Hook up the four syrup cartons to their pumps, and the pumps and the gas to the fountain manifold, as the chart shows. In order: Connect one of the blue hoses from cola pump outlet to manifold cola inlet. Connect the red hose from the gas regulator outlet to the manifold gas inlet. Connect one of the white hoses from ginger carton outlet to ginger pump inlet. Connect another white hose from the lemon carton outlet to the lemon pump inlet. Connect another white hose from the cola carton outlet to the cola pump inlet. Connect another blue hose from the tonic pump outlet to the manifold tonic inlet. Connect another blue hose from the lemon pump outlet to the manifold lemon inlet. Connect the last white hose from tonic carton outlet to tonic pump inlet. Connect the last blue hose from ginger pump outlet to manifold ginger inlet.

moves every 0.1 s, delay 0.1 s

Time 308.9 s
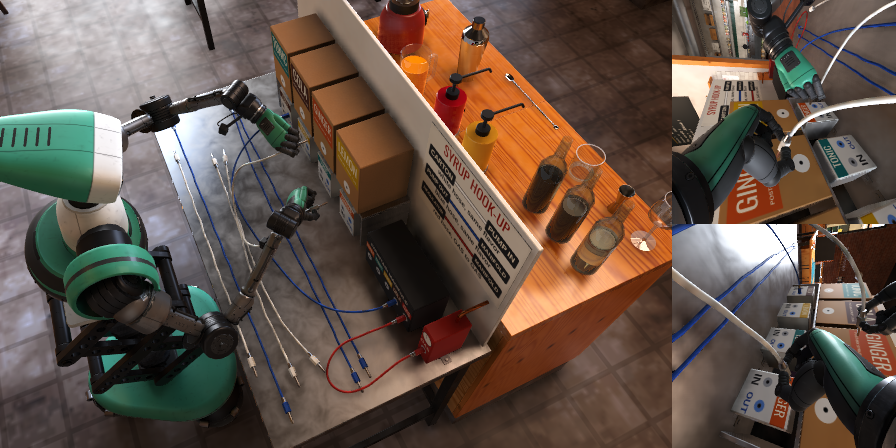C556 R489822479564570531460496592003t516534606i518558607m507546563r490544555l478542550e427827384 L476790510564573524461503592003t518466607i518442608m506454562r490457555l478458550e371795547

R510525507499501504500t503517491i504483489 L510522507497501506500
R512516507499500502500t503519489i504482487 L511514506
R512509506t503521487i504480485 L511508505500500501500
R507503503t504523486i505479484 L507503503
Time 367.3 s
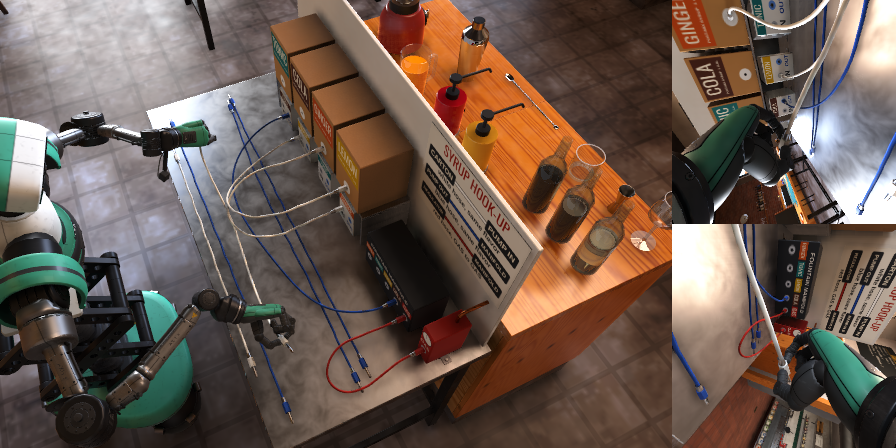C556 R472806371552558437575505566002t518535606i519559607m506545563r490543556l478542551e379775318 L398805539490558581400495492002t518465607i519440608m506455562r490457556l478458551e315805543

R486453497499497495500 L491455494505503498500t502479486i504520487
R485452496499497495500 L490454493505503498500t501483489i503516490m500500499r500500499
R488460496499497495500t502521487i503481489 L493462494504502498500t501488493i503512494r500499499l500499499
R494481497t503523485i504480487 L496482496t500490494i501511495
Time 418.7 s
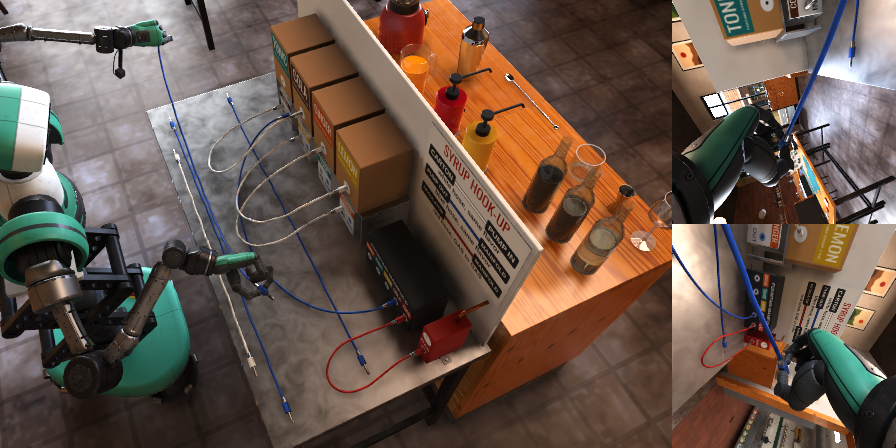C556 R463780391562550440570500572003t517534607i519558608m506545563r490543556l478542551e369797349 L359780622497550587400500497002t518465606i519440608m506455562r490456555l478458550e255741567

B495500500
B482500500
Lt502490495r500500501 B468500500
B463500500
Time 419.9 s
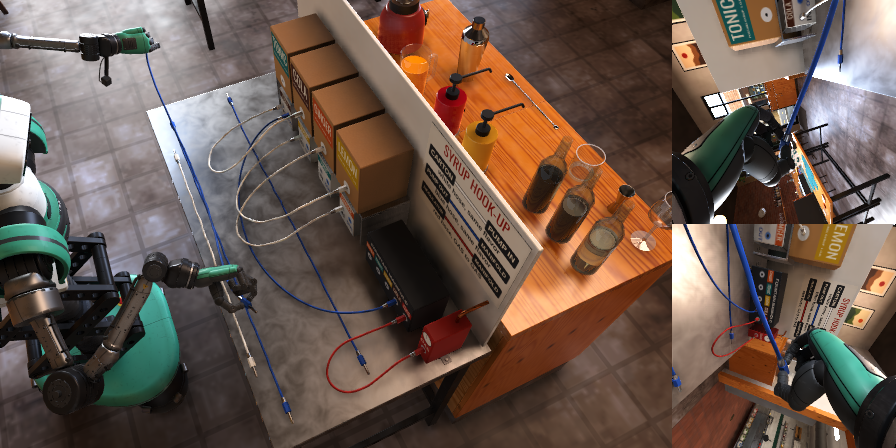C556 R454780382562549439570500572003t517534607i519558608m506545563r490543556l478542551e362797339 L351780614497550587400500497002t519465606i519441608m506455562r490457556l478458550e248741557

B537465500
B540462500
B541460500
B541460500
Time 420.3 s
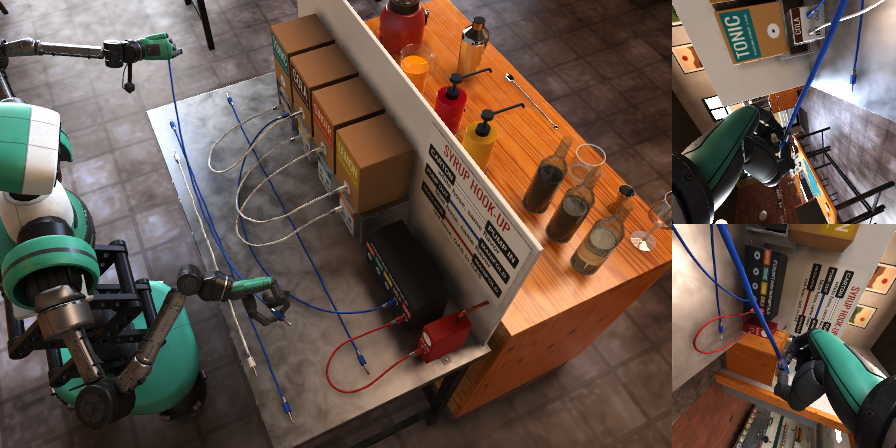C556 R476780374562550440570500572003t517534607i519558608m506545563r490543556l478542551e382797332 L373780606497550587400500497002t519465606i519441608m506455562r490457556l478458550e268741550

B540462500
B537464500
B534467500
B529472500
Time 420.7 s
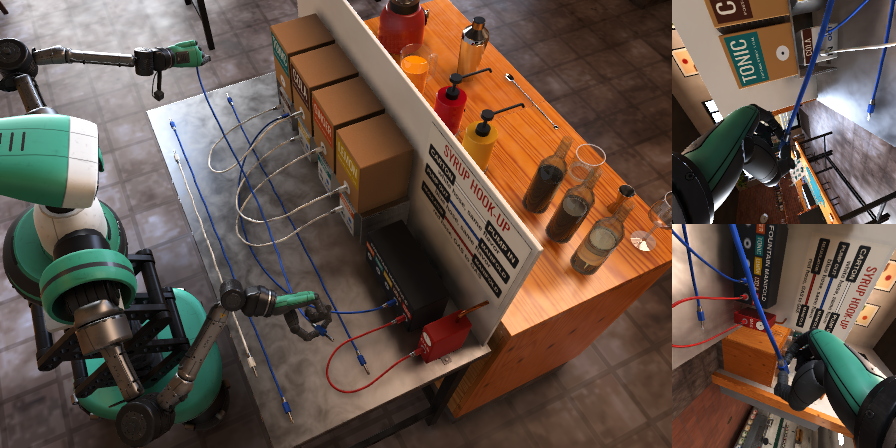C556 R499781365562550440570500572003t517534607i519558608m506545563r490543556l478542551e405797324 L396780597497550587400500497002t519465606i519441608m506455562r490457556l478458550e291741541

B523477500
B517483500
B510491500
hold
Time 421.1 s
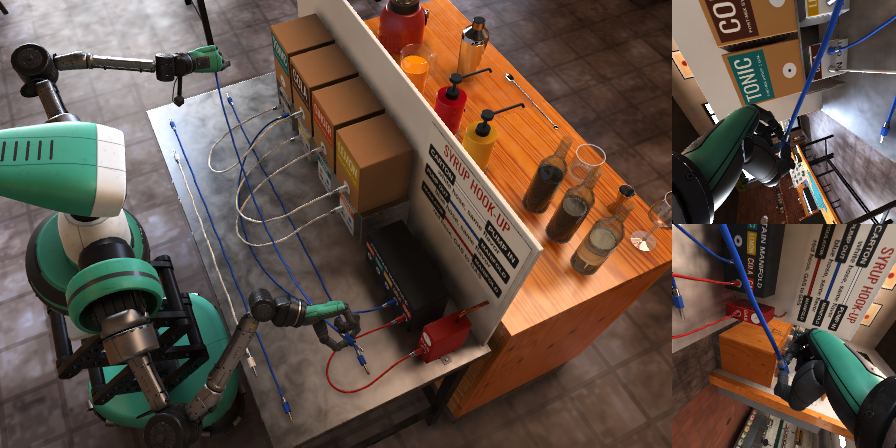C556 R513781360562550440570500572003t517534607i519558608m506545563r490543556l478542551e418797318 L410780592497550587400500496002t519465606i519441608m506455562r490457556l478458550e305741536

hold
hold
hold
hold
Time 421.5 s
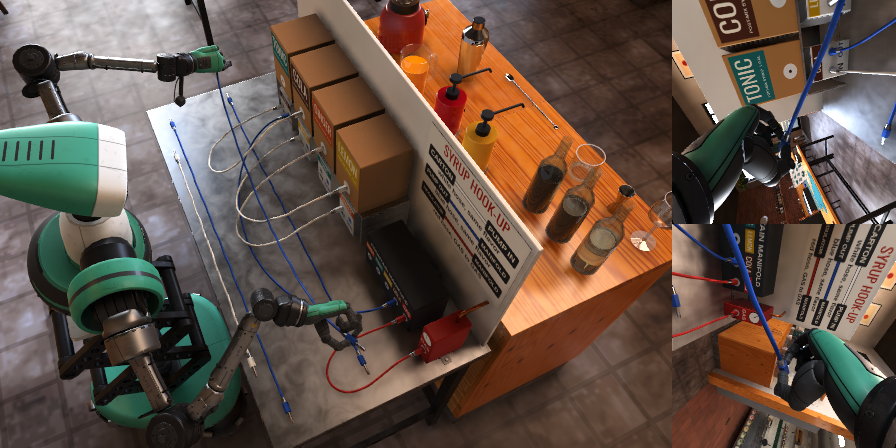C556 R513780360562549440570500572003t517534607i519558608m506545563r490543556l478542551e420797318 L410780592497550587400500496002t519465606i519441608m506455562r490457556l478458550e306741536

hold
hold
Rt502511494i502489493
hold
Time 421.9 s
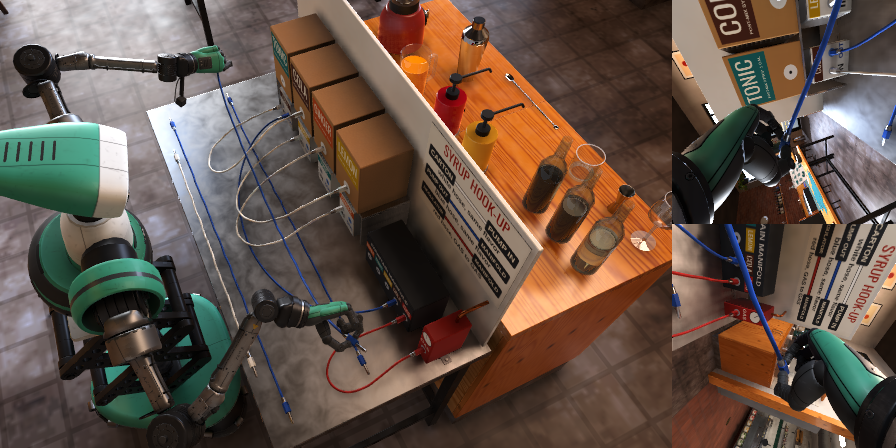C556 R514780360562550440570500572003t517534607i519558608m506545563r490543556l478542551e419797318 L410780592497550587400500497002t519465606i519441608m506455562r490457556l478458550e306741536

hold
hold
hold
Le498508503
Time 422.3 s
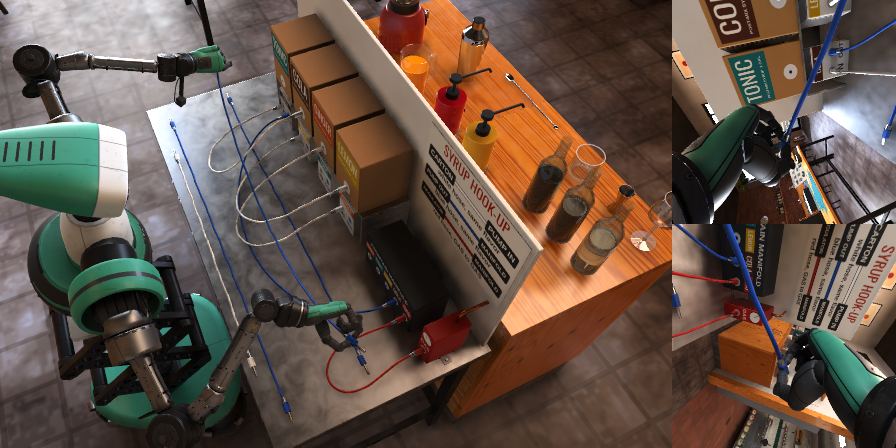C556 R514780360562550440570500572003t518534607i518558607m506545563r490543556l478542551e419797318 L410780592497550587400500497002t519465606i519441608m506455562r490457556l478458550e306741536

Le497518506
Le497522507
Le498522507
Le497517505
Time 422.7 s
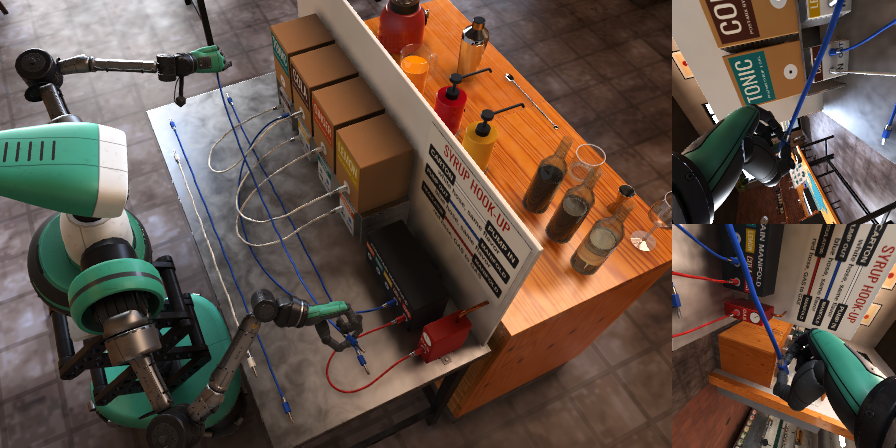C556 R514780360562550440570500572003t518534607i518558607m506545563r490543556l478542551e419797318 L410780592497550587400500497002t519465606i519441608m506455562r490457556l478458550e304747538

hold
hold
hold
hold
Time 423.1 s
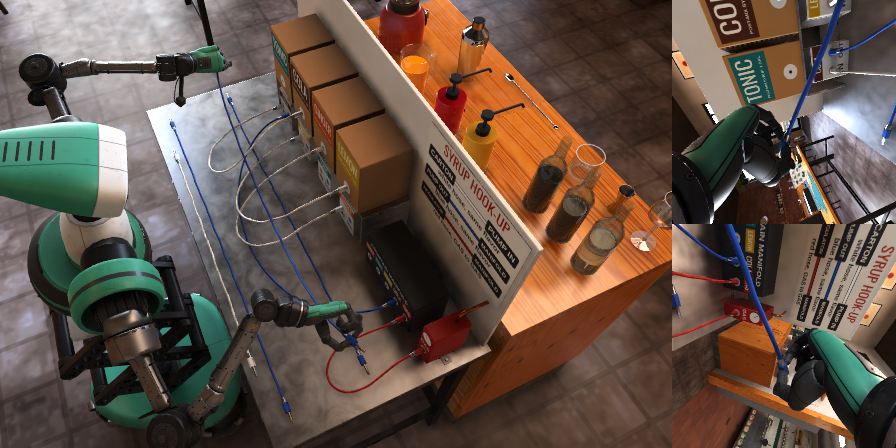C556 R514780360562550440570500572003t518534607i518558607m506545563r490543556l478542551e419797318 L410780592497550587400500497002t519465606i519441608m506455562r490457556l478458550e304751539

hold
hold
R496499514500493501500 L512496482496506501500
R493499528501487502500t499511494 L524493463493513501500
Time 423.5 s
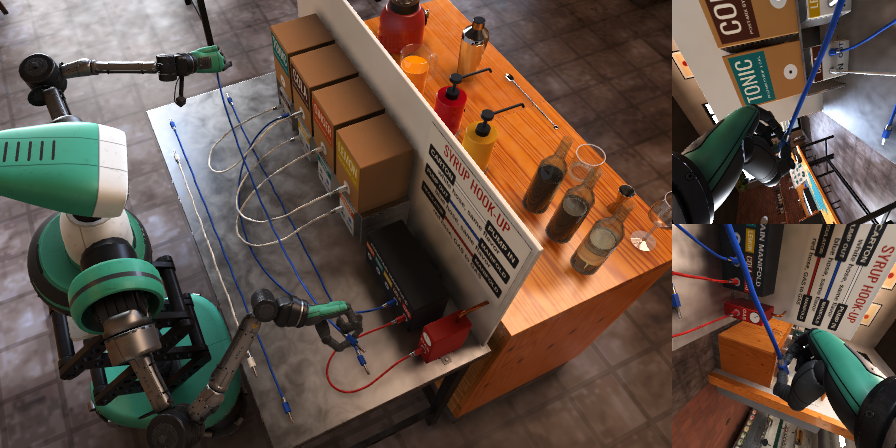C556 R514780360562550440570500572003t518534607i518558607m506545563r490543556l478542551e419797318 L410780592497550587400500497002t519465606i519441608m506455562r490457556l478458550e304751539

R492500533501485502500 L529493456491516501500
R492500533501484503500t500514493i503487492 L529493457491516501500t500488493i502512492
R492500534501484503500t501516491i503485490 L529494457491516501500t501485492i503514491
R492500533502484503500t502518490i504483489 L529495458491516501500t501483490i503516489
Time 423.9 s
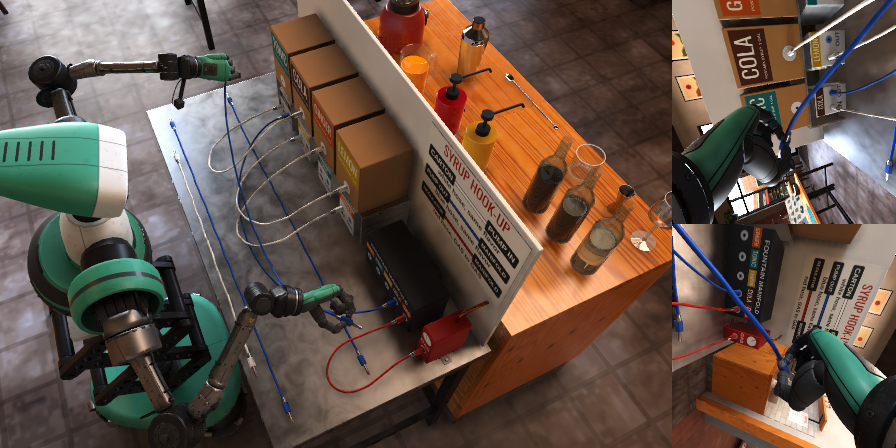C556 R511780374572552454553502585003t517534607i518558607m506545563r490543556l478542551e421795318 L422777574514560579402499518003t519465606i518441608m506455562r490457556l478458550e309757543

R493502532502484503500t502520488i504482487 L530497459491515501500t502481488i504518488e541549517
R495505530502484502500t503522486i504480485 L532499460491514501500t502482489
R496510529502484502500t503523485i505479485 L534501460492514501500t501486492i502514491m500500499r500500499
R497513527501484503500 L534503461492514501500t500490495i501510494
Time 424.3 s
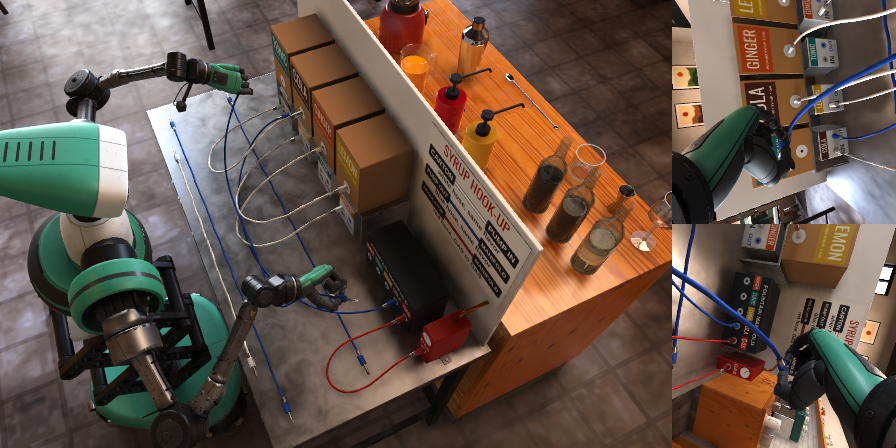C556 R508782389579556473532502595003t517534607i519558607m506545563r490543556l478542551e423793319 L436777556529570565408501540002t519465607i519441608m506455562r490457556l478458550e326776550

R498517525501484503500 L534505463492513501500
R498520524502484502500 L534508464493512501500i499510494m500500501
R499524524502484503500 L532514467494511500500
R500525523502484503500 L529519472494510500500t502487493i503512493
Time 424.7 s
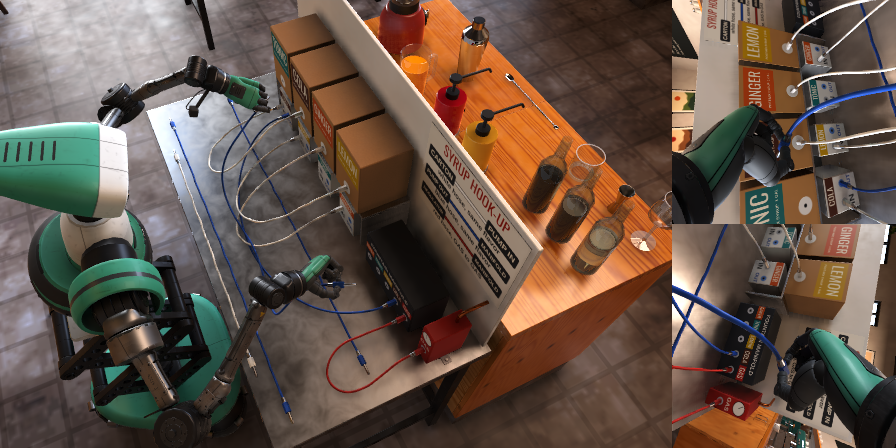C556 R507788399581558490512501599003t517534607i518558608m506545563r490543556l478542551e424794320 L450779541538576552417504555003t518465607i518441608m506455561r490457555l478458550e347787550

R500525522502483502500 L524526479495507500500t502485491i503514491
R500526522501484502500 L519533485497505500500t503483490i503516490
R500526522501484503500 L513542492t503481489i502518488
R501525522501484503500 L508548498499502500500t502485491i502515491m500500499
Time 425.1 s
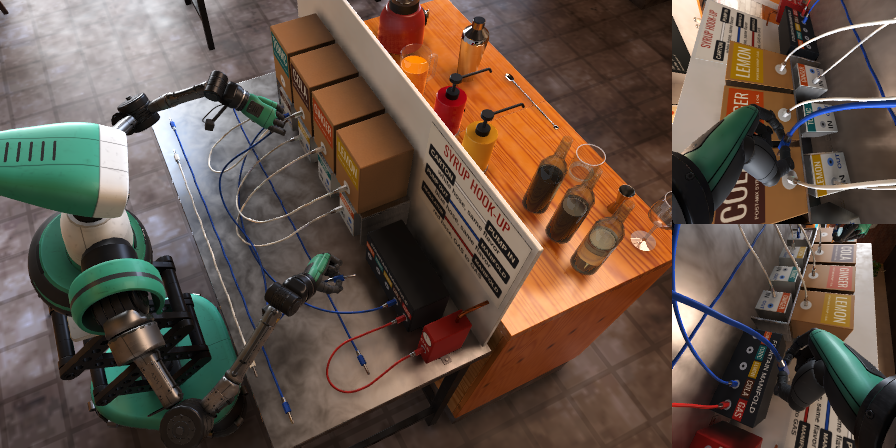C556 R507799410578561510487499599003t517534607i518558608m506545563r490543556l478542551e425798322 L462789529543580541424508565002t518465606i520441608m506455563r490457555l478458550e355794546

R501526522501484502500 L505551501t501488493i502511493
R500524521502485502500 L504549502t501490494i502510494
R500514513501491502500 L502531502
R500504504 Lm500500501
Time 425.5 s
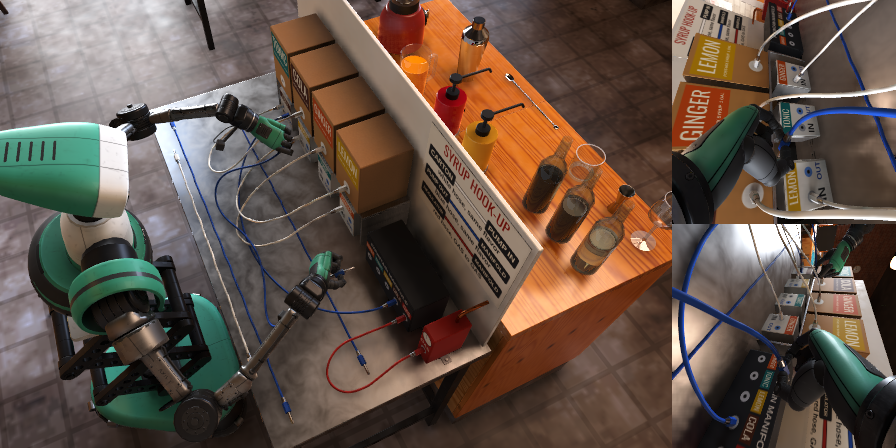C556 R507812422570564531462497592003t517534607i518558608m506545563r490543556l478542551e429805329 L466812528544581539426508567003t518465607i518441608m506455562r490457555l478458550e351801544

Rt502520488i504482488 L500499500t501487493i501512493
Rt501515492i503486491m500501498r499501499l500501499 L499499499t501490494i501510494
Rt501511494i502489493m500501499
hold
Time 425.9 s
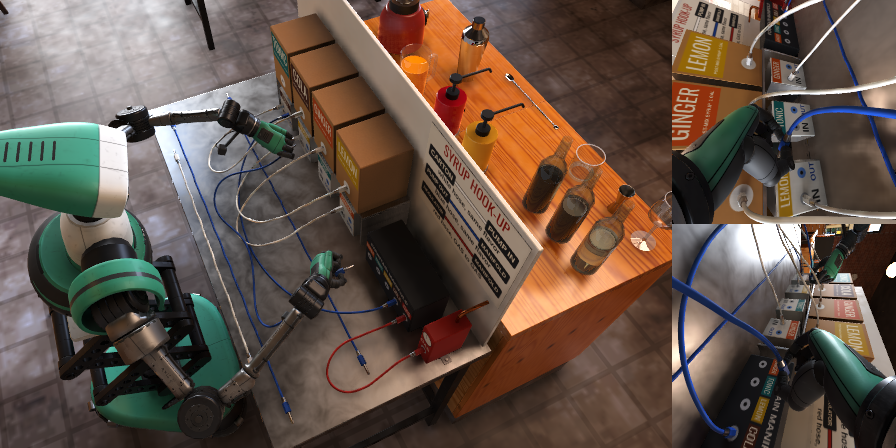C556 R507813423569565533460497591003t517534607i519558608m506545562r490543556l478542551e429805330 L466815528545581539426509567003t518465607i518441608m506455563r490457555l478458550e350802544

Rm500500501
L500499500
hold
hold
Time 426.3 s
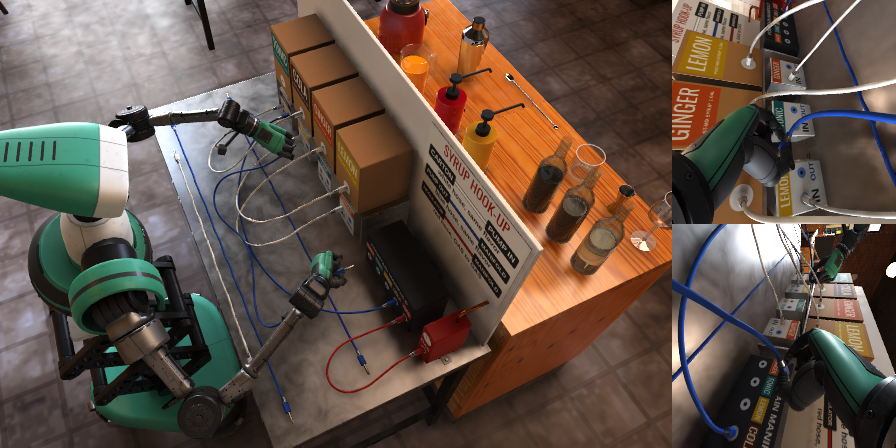C556 R507813423569565533460497591003t517533607i518558607m506546562r489544555l478543550e430805330 L466815528545581539426509567003t518465606i519441608m506455563r490457555l478458550e350802544

hold
hold
hold
Rm500499500r500499501l501499501
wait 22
Lt502489495
hold
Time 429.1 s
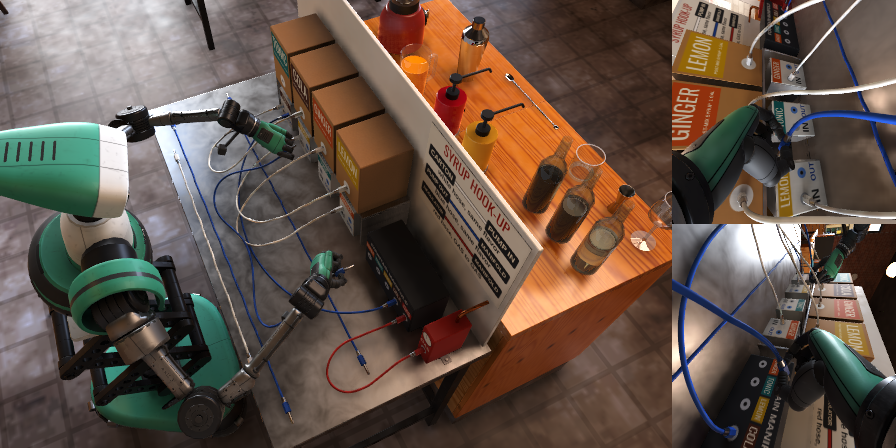C556 R507813423569565533460497591003t517533607i518558607m506545562r490543556l478542551e429805330 L467815528545581539426509567003t518465606i519441608m506455563r490457555l478458550e350802544

hold
hold
hold
hold
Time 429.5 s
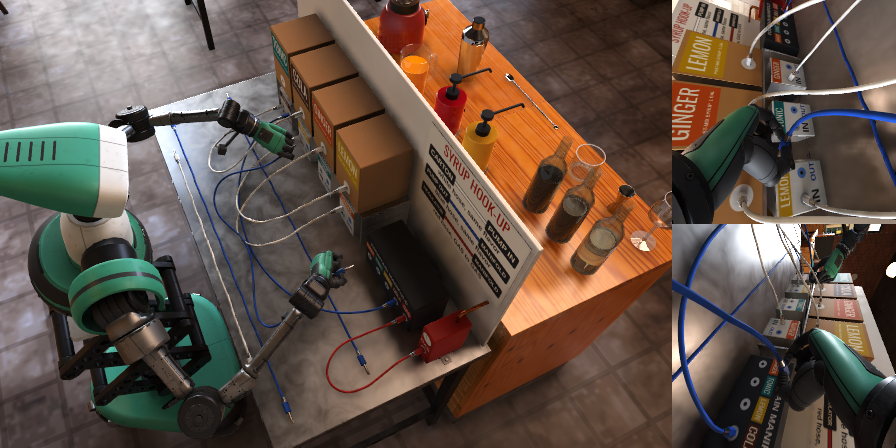C556 R507813423569565533460497591003t517533607i518558607m506545562r490543556l478542551e429805330 L467815528545581539426509567003t519465606i519441608m506455563r490457555l478458550e350802544

hold
hold
R504508502500500501500 L505510498501506499500
R508517505499500502500 L511519496503513498500
R511521506499500503500 L515522494503515499500t502488494
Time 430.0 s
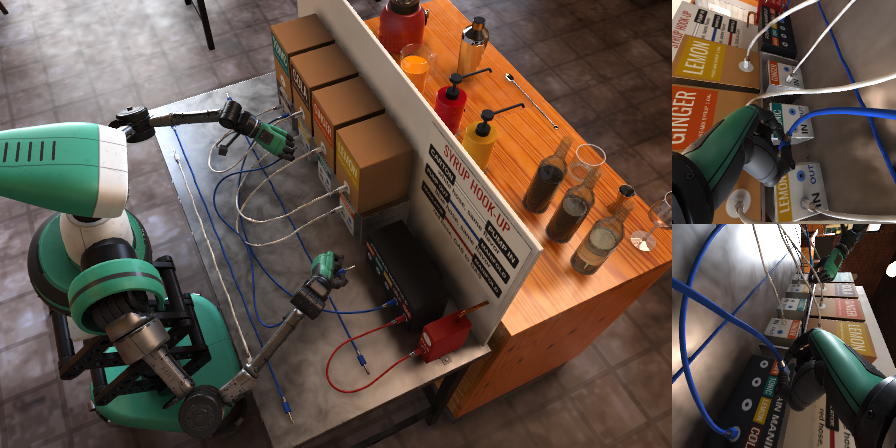C556 R508815423568565533460496591003t517533607i518558607m506545562r490543556l478542551e430806331 L468818528548580537431508572003t519465606i519441608m506455563r490457555l478458550e351802544

R511520506499500503500 L515519491503514499500t502486492i501513493
R510520505498500503500 L515514486503512499500t502484490i502515491
R509519505498500503500 L515509480502511499500t502482489i504516490
R509518505499500503500t502513494 L515505476502509499500t502480487i504518488
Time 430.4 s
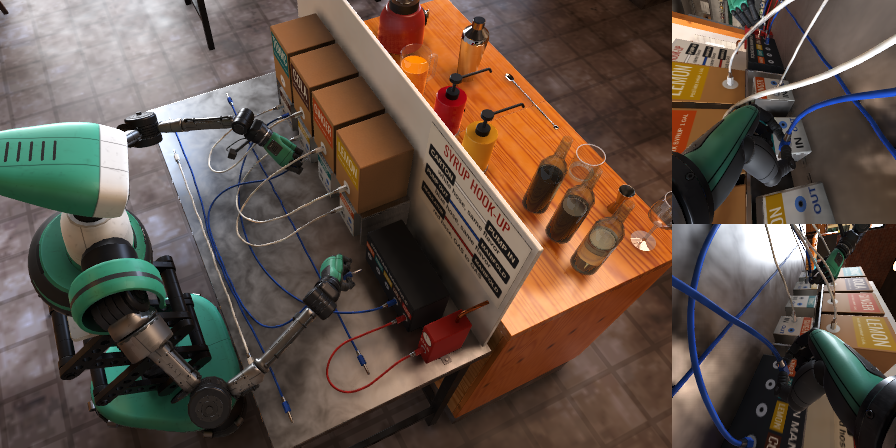C556 R513824426565569531460496591003t517533607i518558607m506545562r490543556l478542551e432809337 L474825524555578531445506583003t520465606i518441608m506455563r490457555l478458550e356805541

R510518505499500503500t502511495 L515503475501508499500t502478485i504520486
R509516505 L514503477501507499500t502481489i504517490
R509512505499500501500 L512506480501505499500t500485492i503514492m500500498
R508510504t501512494 L510508485501503500500t499487493i502513493m500500499
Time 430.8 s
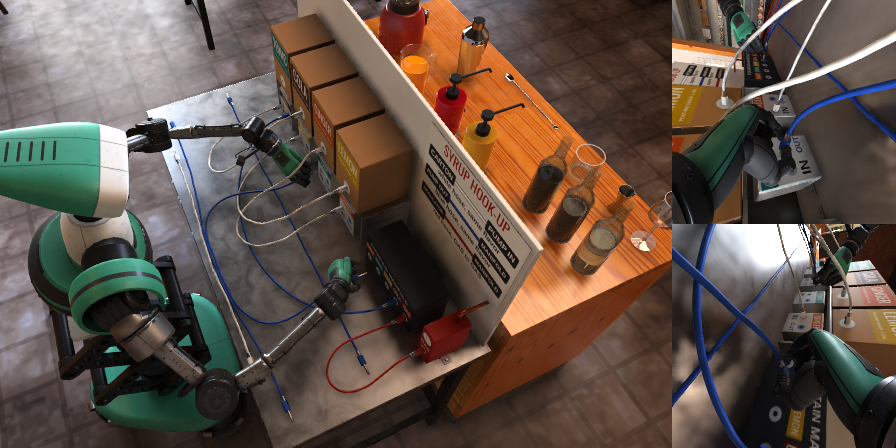C556 R517832429562572530459496591003t517533607i519558607m506545562r490543556l478542551e435812342 L482827512559577524457504590002t520465607i518441608m506455563r490457555l478458550e364807537

R508506503500500501500 L508510490501502500500t500485491i503515491
R508505503 L506513495t500489494i503511494
R507503503 L505513498i502511494
R504501503 L503508500m500500501
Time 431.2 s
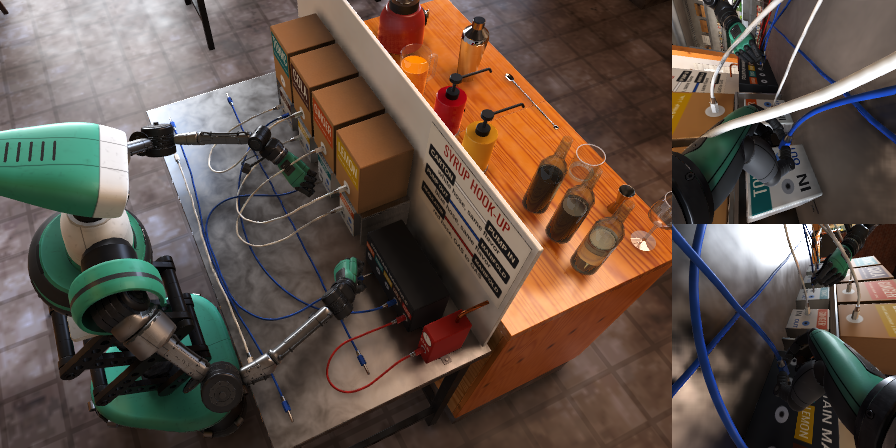C556 R521835430561573530459496591003t517533607i519558607m506545562r490543556l478542551e437813346 L485833508560576523460504591002t518465607i520441608m506455562r490457555l478458550e368809534

R501500501 L500502500
L499500500
hold
hold
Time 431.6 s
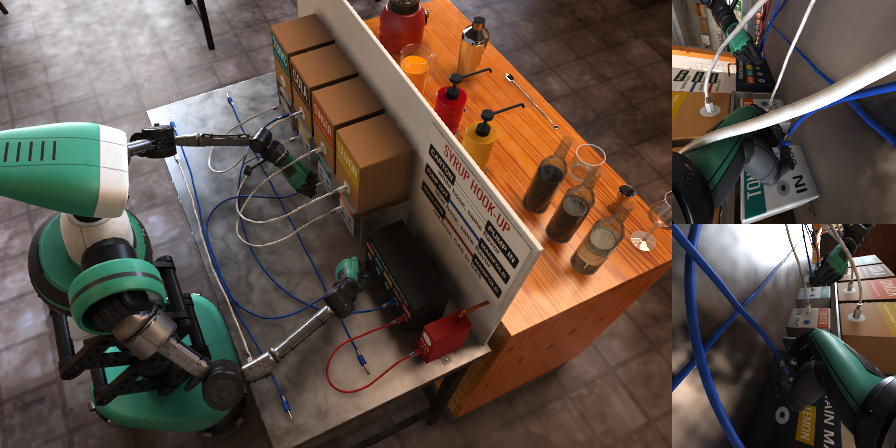C556 R522836431561573530459496591003t517533607i519558607m506545562r490543556l478542551e438813348 L486834508560576524459504591003t518465607i518441608m506455562r490457555l478458550e368810534

R503499501 L503500500
R506499503 L506501501
R508499504 L507500502
R507500504 L507500503
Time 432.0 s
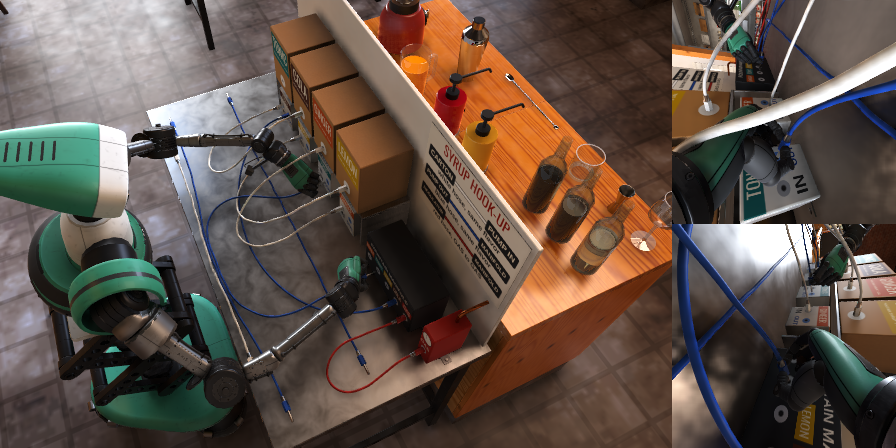C556 R524836431561573530459496591003t517533607i519558607m506545562r490543556l478542551e438813349 L488834509560576524459504591003t518465607i518441608m506455562r490457555l478458550e369810533

R507499504 L507500503
R507499503 L507499503
R504499502 Lt502488493
L501500501t501489494
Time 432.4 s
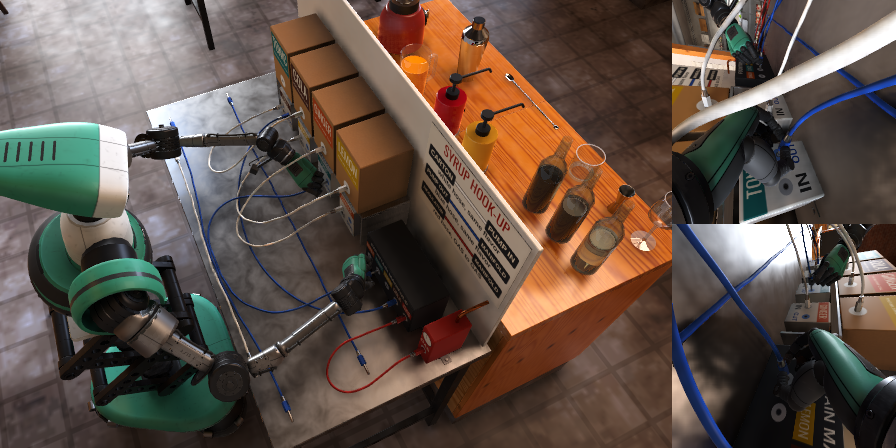C556 R527836433561573530459496591003t517533607i519558607m506545562r490543556l478542551e441812352 L491834510560576524460504591003t518465607i518441608m506455562r490457555l478458550e372809532

L500500500
hold
Lt502489494
R501500500500500499500 L500499500501500499500
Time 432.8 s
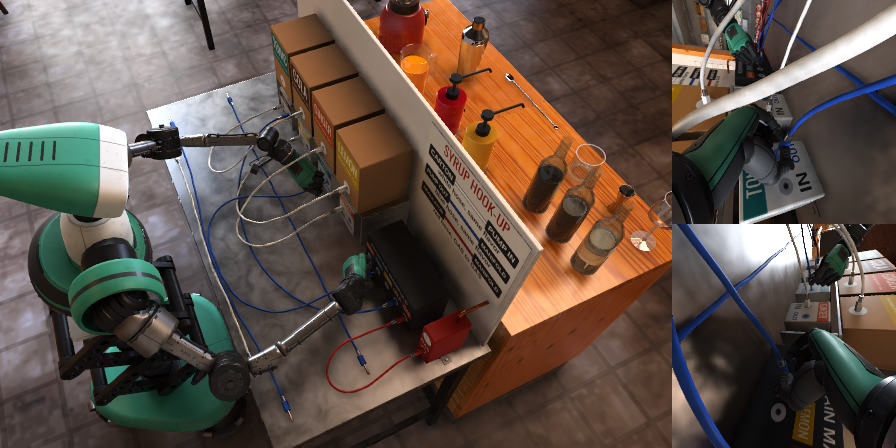C556 R527836433561573530459496591003t517533607i519558607m506545562r490543556l478542551e441812353 L491834510560576524460504591003t518465607i518441608m506455562r490457555l478458550e372809532

R502500500 L499499501503501495500
R504499501501500498500 L499500502504501491500
R505499502502500497500t501513493 L501499502501501497500
R506499502501500497500t502515492i503487492 L504499503498500504500t502487493i503513493
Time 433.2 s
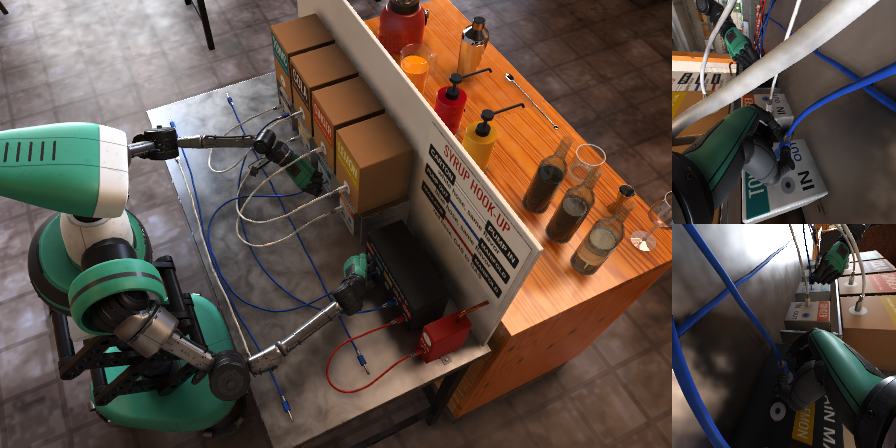C556 R528836433563571531459496591003t517533607i519558607m506545562r490543556l478542551e441812353 L491834510566570526461503592003t518465607i518441608m506455562r490457555l478458550e370811532

R507500502501500497500t502517491i503485491 L508499504498500504500t502484491i503515491
R508500502502500497500t502520489i504483489 L510501505499500502500t501482489i503517489
R507501502501500498500t501522487i504481487 L509501504t501481489i501518488
Rt502524485i505480485 Lt501479487i502520486
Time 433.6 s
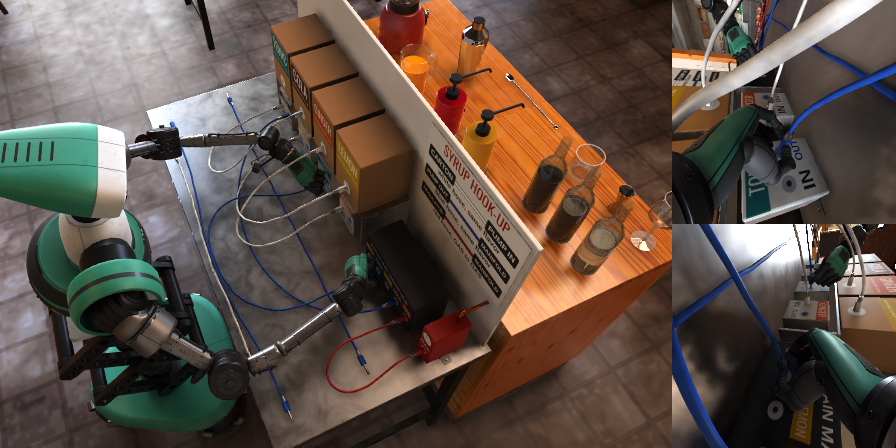C556 R529835434565568533458496591003t519533607i518558607m506545562r490543556l478542551e440813354 L492834511563574524461504592002t520465606i520441608m506455562r490457555l478458550e373809531

R503500501 Lt502478486i504521485
hold
hold
R502500500t501518490i504484490 L501501502t501482490i503517490
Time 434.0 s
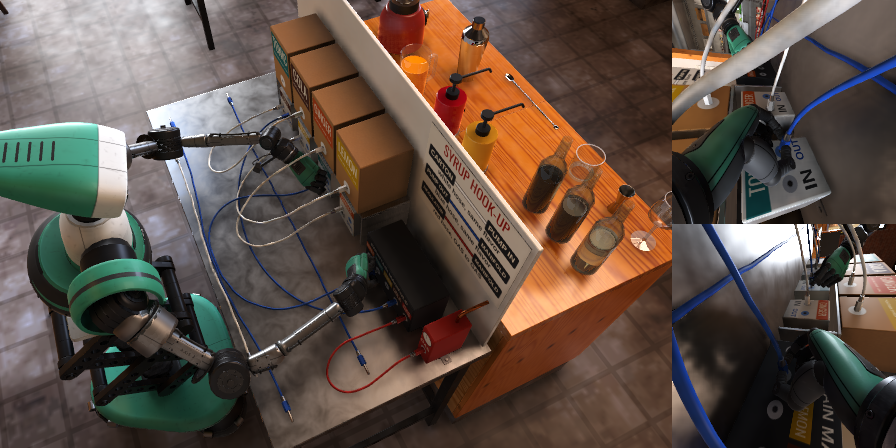C556 R530835434566568533458497591003t519534607i518558607m506545562r490543556l478542551e441813354 L493834511563574523461504592002t519465606i519441608m506455562r490457555l478458550e374809531

R501500500t500506497i501494497 L500501502t500494497i501506497
Rt500499500i500501500 Lt500501500i500499500
Rt500498500 L500501501t500502500
R500500499500500498500t500497500i500502500 L499501501501500499500t500503501i500498500
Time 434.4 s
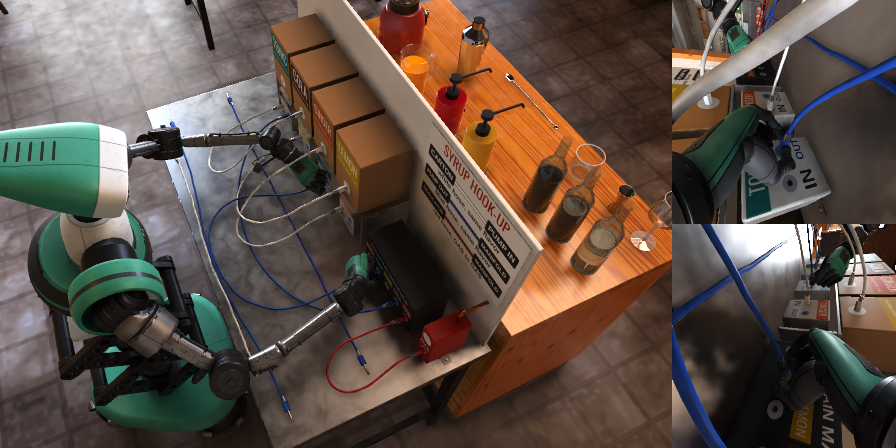C556 R530835434566568533458497591004t519533607i518559607m506545562r490543556l478542551e441813354 L493834511563574524461504592003t520465606i519440608m506455562r490457555l478458550e374809531

R498500499499500497500t500497500i500503500 L498501500504500498500t500503500i500498500
R495500498497500494500t500494501i499507500m500499502r500499501l500499501 L496501498507500496500t499506500i499494500m500501502r500501501l500501501
R492500498496500491500t499495500i499507500m500499506r500499502 L495501496510500495500t499506500i499492499m500502506r500503503l501502503e490499505
R491501497496500490500m500498507r500498506l501498505 L494501496512500494500i499494500m500502507r500501505l501502506
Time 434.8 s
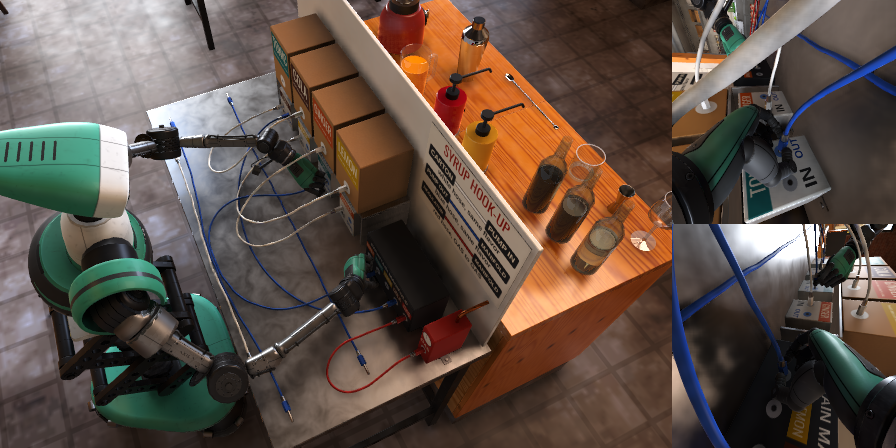C556 R529836433570564531458502591011t519528608i518564607m506544563r490542556l478541551e439814352 L492834511566569529461498592010t519470606i518435608m506455563r490457556l478458551e372810532

R491501497496500490500m500499507r500499504l501499504 L494500496512500493500t498503500i499498500m500501507r500503505l501501504
R491502496495500490500t499500499m500500506r501497504 L494502496512500493500m500500506r500501506l501502504
R492501497496500490500r500498503l500500502 L494501496511500493500l500501504
R495500498498499494500m500501503r500499503 L496500498507500495500r500499503l500501504
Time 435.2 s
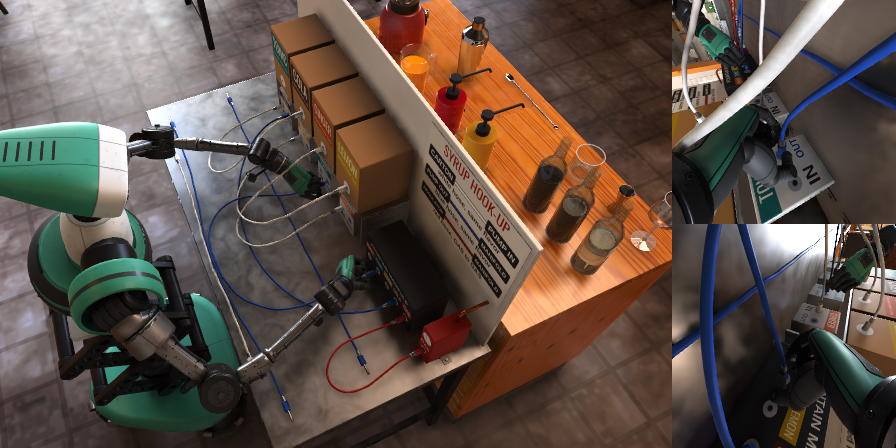C556 R525836432580554527460515590014t518526607i517567607m506543572r490540562l478540555e435814346 L490834510572556541460485591015t517474606i517432608m506457572r490460562l479461556e367810533

R498500500499499498500r500500502l500500502 Lm500500501r500500502l500500502
Lr500500502
Ri500501500r500501502l501500502
R500499500
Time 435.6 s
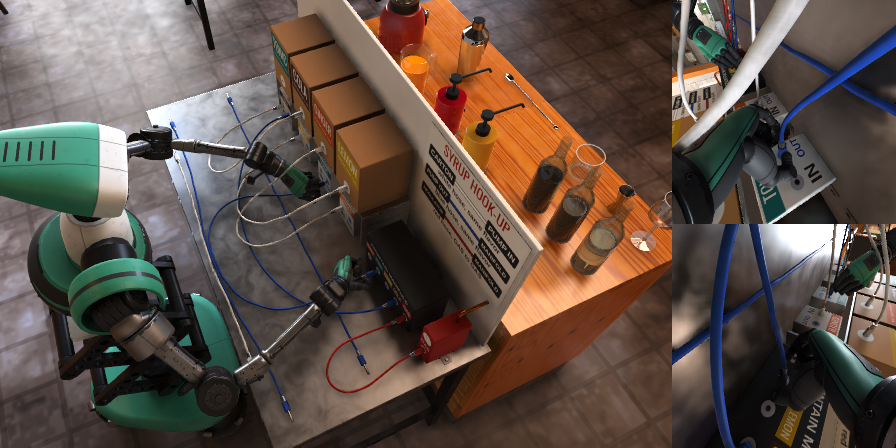C556 R524836432581552526460517590014t517526606i517567607m506544574r490539564l478539558e434814345 L489834510574552543460483590015t517474606i517432608m506457574r490460565l478461559e366811534

Ll500500501
Rl500500501 L500499499
L500498498
Rt500505500i500496500 L500498498t501495500i501505500
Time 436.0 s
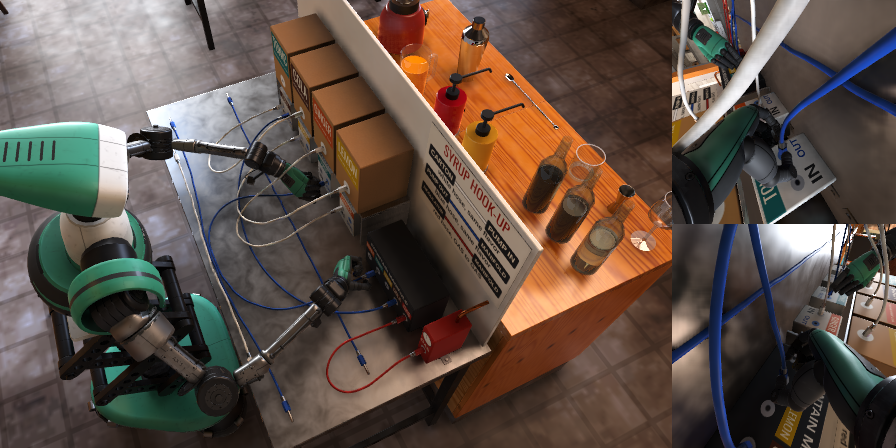C556 R524836432581552526460517590015t517526606i517568607m506544574r490540566l479539559e434814345 L490834510574552543460483590015t517474606i517432608m506457574r490460566l478461560e366811533

hold
Ri500496500 L500499500i501505500
Ri500496500 Lt500498500i500505500
Rt500501500i500496500 Li501505500
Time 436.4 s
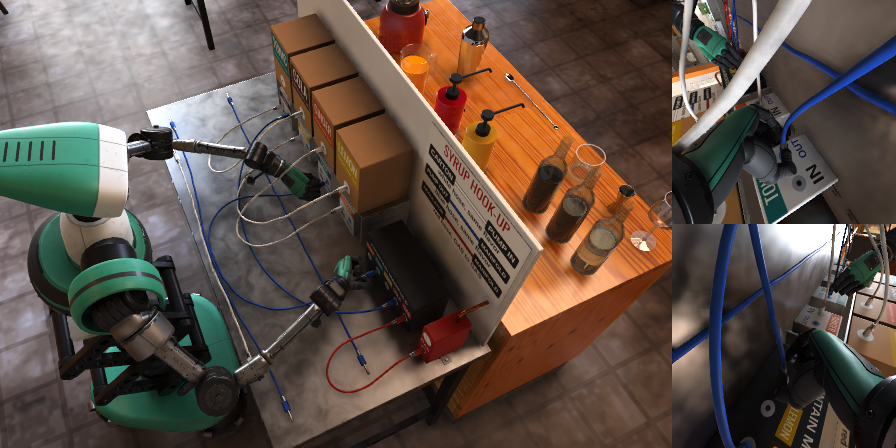C556 R524836432581552526460517590008t517531606i518565607m506544574r490540566l479539559e434814345 L490834509574552543460483590008t518470607i518437608m506457574r490460566l478461560e366811533

Rt500501500i500495500 Lt500499500i501505500
Rt500502500i500495500 Lt500497500i501505500
Rt500503500i500495500 Lt500496500i500505500
Rt500503500i500495500 Lt500496500i500503500
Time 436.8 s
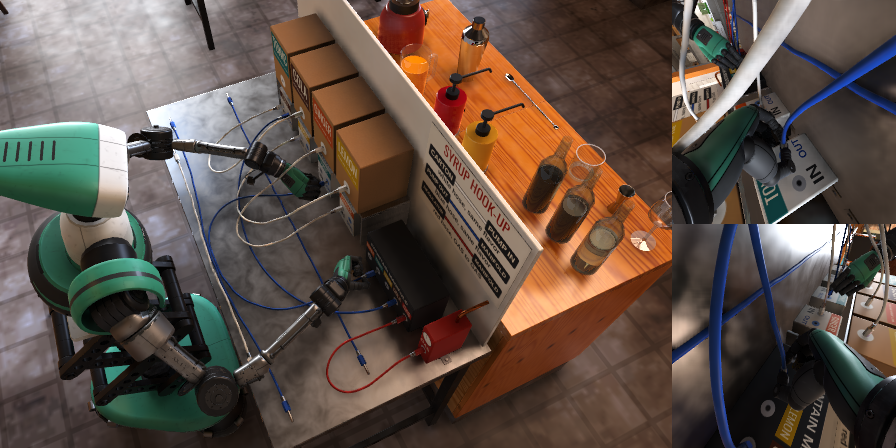C556 R524836432581552526460517590004t517532606i518559608m506544574r490540566l479539559e434814345 L490834509574552543460483590003t518468607i519442608m506457574r490460566l478461560e366811533

Rt500503500i500495500 Lt500496498i500505497l501500499
Rt500503500i500495500 Lt501488492i502513491m500500498r500500498l501500498
Rt501503498i501496498 Lt502480487i504520485m500500497r500500497l501500497
Rt502512493i503489492m500500497r500500498l500500498 Lt503478486i504521483m500500497
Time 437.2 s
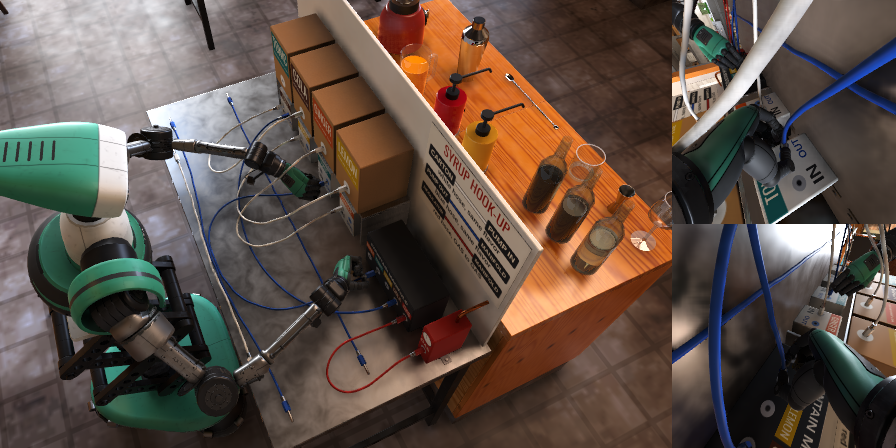C556 R524836432581552526460517590000t517534607i518556609m506544574r490540566l479539559e434814345 L490834509574552543460483590002t518467607i520443609m506457573r490460566l479461559e366811533

R501500499t503519487i504482486r500500497 Lt503478487i500522483m500500497r500500497l501500497
Rt503523485i505479484m500500497l501500497 L501499500t505478486m500500497r500500497
R502499500m500500497r500500497 L502498501m500500497l501500498
R503499501m500500497r500500497l501501498 L504498502i505523482m500500497r500500497l500500498
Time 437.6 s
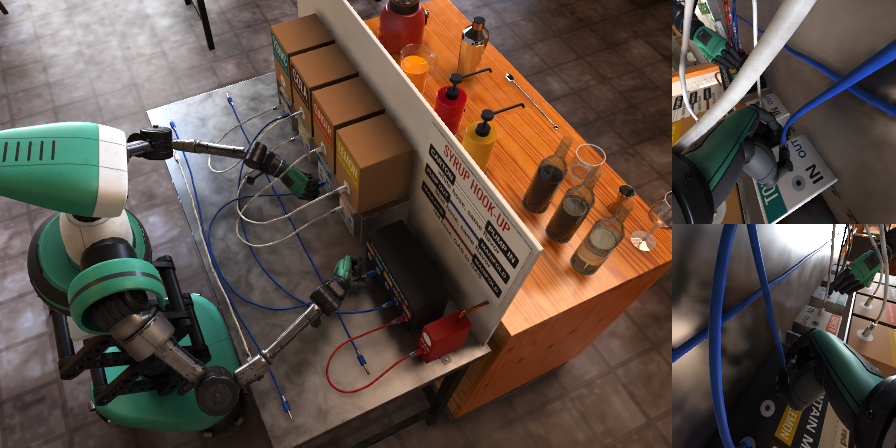C556 R524835432581552527460517590000t518535607i519556608m506544571r490540563l479539557e434814345 L489834509574552543460483590002t516466607i519443609m506457569r490460561l479461555e366811533

R504499501i505478484m500500497l501500498 L506498503
R504499502m500500497r500500497l500500498 L506499503t505477485m500500497r500499497l500500498
R504500502500501500500
Rt503523484m500500497r500501497l500500498 L505500503
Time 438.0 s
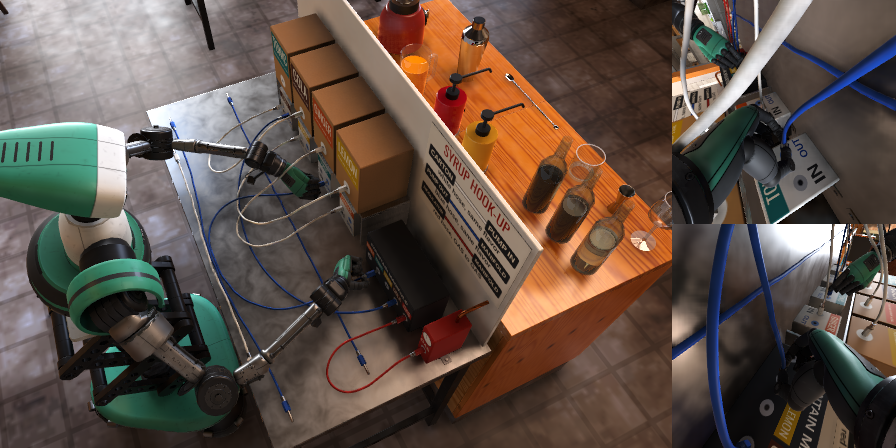C556 R524835432581552526460517590000t518535607i519556608m507544567r490540560l479540554e434814345 L490833509574552543460483590002t518467607i518443609m507457566r490460559l479461553e367811533

Lm500499498r499499498l500499499
R504500501m500500497r500501498l500501498
hold
R506500502 L506500503t502477484m500499499r500498499l500499499
R508500503m500501499r499501499l500501499 L508500505
